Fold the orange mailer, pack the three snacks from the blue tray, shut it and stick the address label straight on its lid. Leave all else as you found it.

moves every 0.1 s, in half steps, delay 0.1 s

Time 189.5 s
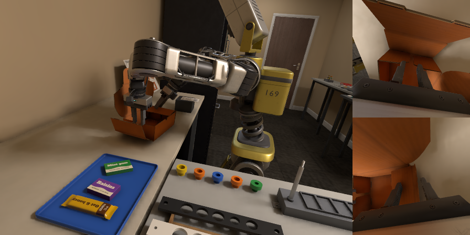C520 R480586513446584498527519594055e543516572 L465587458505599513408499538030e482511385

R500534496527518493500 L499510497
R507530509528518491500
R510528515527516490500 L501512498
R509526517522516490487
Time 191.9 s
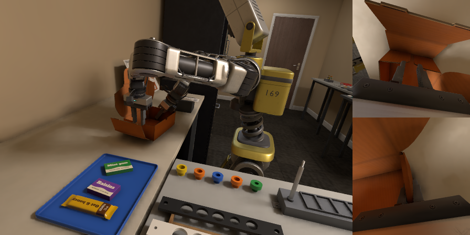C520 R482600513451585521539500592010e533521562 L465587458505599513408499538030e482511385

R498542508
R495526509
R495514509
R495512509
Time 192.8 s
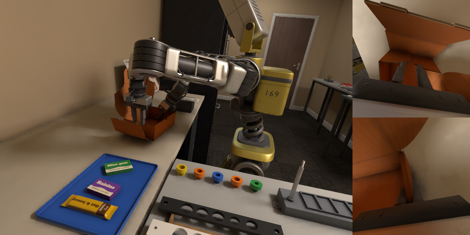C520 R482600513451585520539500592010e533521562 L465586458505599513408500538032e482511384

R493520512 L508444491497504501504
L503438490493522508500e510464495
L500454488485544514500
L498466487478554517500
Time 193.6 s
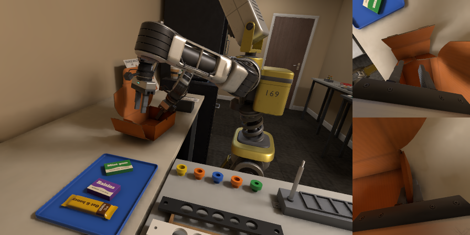C520 R482600513451585520538500592009e533521562 L466569451486599493445498583039e485500385

L477486465490560508505e519494465
L469492455495564504500
L463498450499564502503
L459502445500564500500
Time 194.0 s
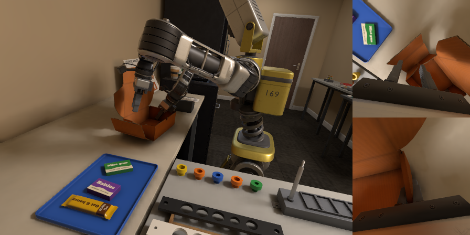C520 R482600513451585520538500592009e533521562 L460566441479598498487500599047e490502374

L457506444498564499500
L456522445498564499500
L454542452500558500500
L460566469500538500500
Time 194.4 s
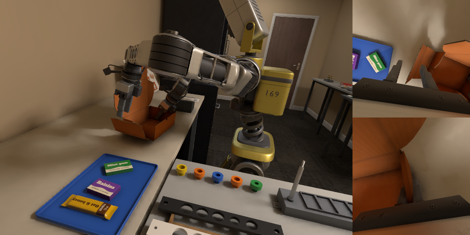C520 R482600513451585520538500592009e533521562 L452571430480598507532499595047e496509363

L471576494499516502503e490514508
L494550534501504505500e478502524
L514512569505500510500e476490532
L525498587511502513500e477492530
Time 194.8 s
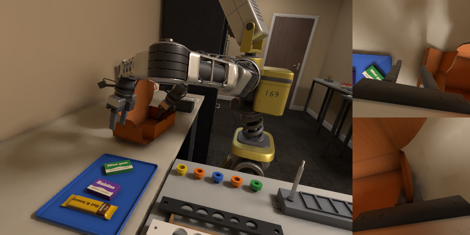C520 R482600514452585521539500592009e533521562 L450580435477597510539499592050e493510366

L523498586516504512500e481500524
L518502579524506510500e488504516
L517506573530508509500
L516518566531510507500
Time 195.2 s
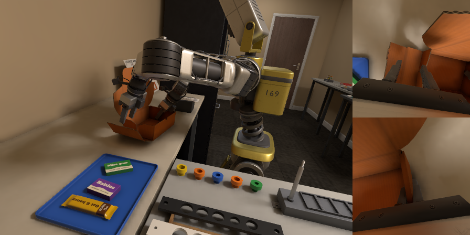C520 R482600514452585521539500592009e533521562 L455580451470592526543488590050e490511370

L515528560530510509500
L514538555518506513500
L515540549504500516504
L513536536491492518500
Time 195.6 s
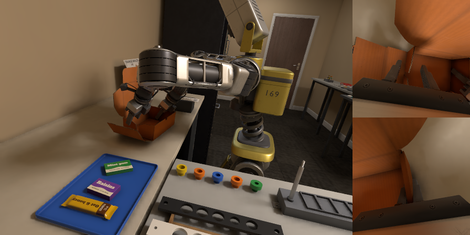C520 R482600514452585521539500592009e533521562 L459587463464585539548481586054e487516374

L510534522484486518493
L503530507478482517500
L499528495476482513500
L494526487475482511500
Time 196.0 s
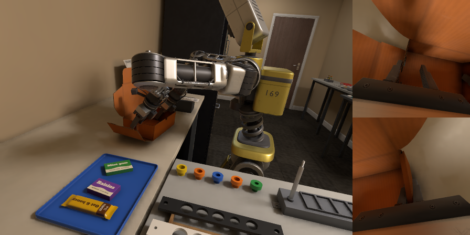C520 R482600514452585521539500592009e533521562 L460593465450584522539499592047e481519387

L493524484477484507488
L492520481482488506500
L491516483487490506488
L493512489492494502500
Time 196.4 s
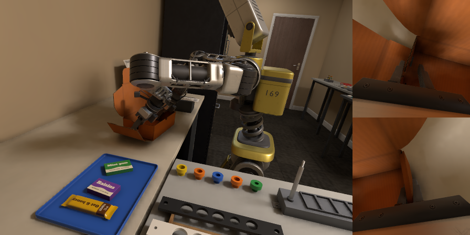C520 R482600514452585521539500592009e533521562 L459597461443582506530513595023e478521394

L496512495497498498489
hold
L500508500501500498487
L500506500504502498500
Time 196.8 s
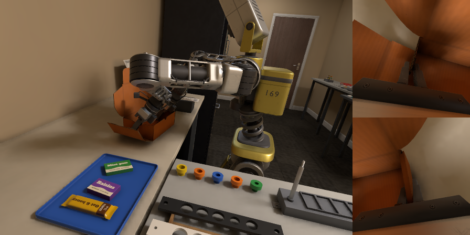C520 R482600514452585521539500592009e533521562 L458597461444582506529513595007e478521394

L499506495504504498500
L499506495508510495500
L498506496511512493500
hold
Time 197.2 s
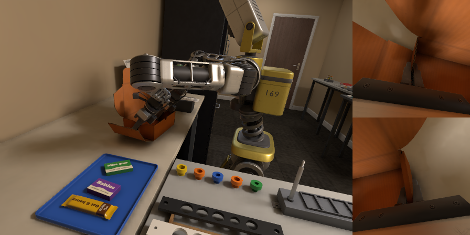C520 R482600514451585520538500592009e533521562 L459597461448583517535503594003e481521387

L498506499498502499500
hold
hold
L498506499496502500524
hold
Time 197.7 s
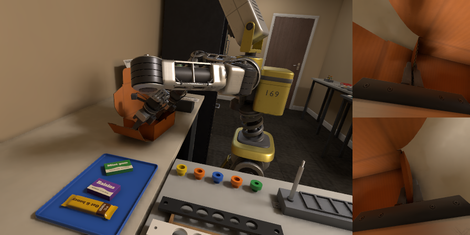C520 R482600514452585520538500592009e533521562 L459597461448583519536501593002e481521386

hold
hold
L499482502
L500448500
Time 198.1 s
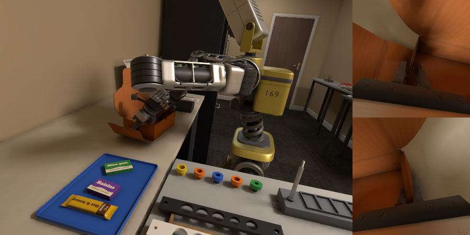C520 R482600514451585520538500592009e533521562 L459598461448584518537503593026e481521386

L500416493e514448473
L501396482499500495500
L497398458496500488506
L488416430494500480500
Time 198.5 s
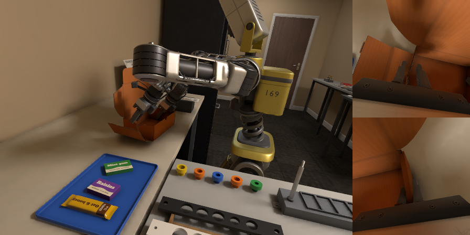C520 R482600514451585520538500592009e533521562 L459579458450585517537503593027e486510378

L473446405491500472508
L457476393491500472500
L446498388491502472508
L443510389490502473500
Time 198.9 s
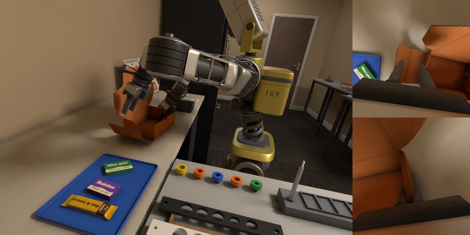C520 R482600514451585520538500592009e533521562 L453569437467594512537501593048e497510362

L451534407492502479500
L467572435495500485500e505516491
L479590464
L490584485
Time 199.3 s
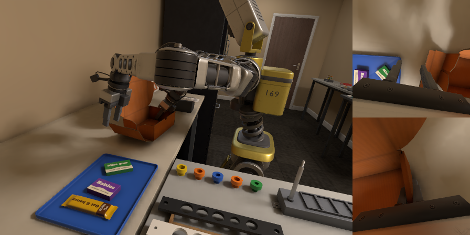C520 R482600514451585520538500592009e533521562 L444579420481598509538499592048e498514359

L503552514
L521508555499500502500
L529472583501500505500
L530458590502500508500e473472537
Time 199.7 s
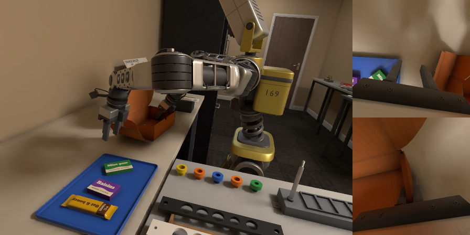C520 R482600514452585520538500592009e533521562 L447586426480598508538500592048e495515363

L527466586507502509503
L524482584513504510503
L520498582523506509500
L517506576530508509500
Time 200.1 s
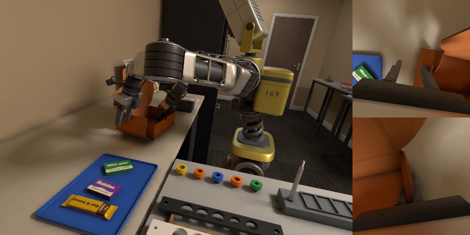C520 R482600514452585520539500592009e533521562 L453579443473595515540497592051e491512369

L513514571533510508500
L512528566533512508500
L512538558523508512500
L513542552511502516500
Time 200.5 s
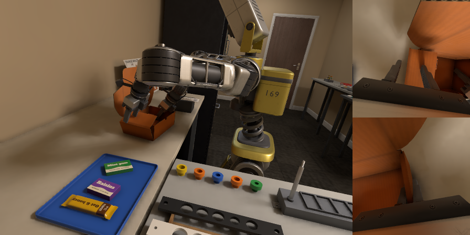C520 R482600514452585521539500592009e533521562 L457583458469587538547479586051e489517370

L515542544497496517503
L513540529484488518500
L506534513478484517497e466510564
L499530497476482513500e472502562
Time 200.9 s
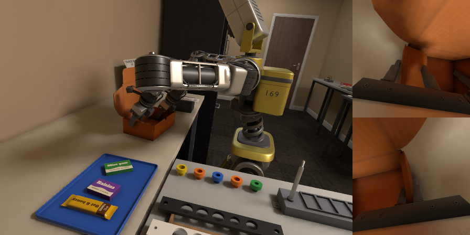C520 R482600514452585521539500592009e533521562 L460590466456584533545489589054e483520382

L496530488475482511500
L493528484475482511500
L492524481479486508500
L491518480484490504500
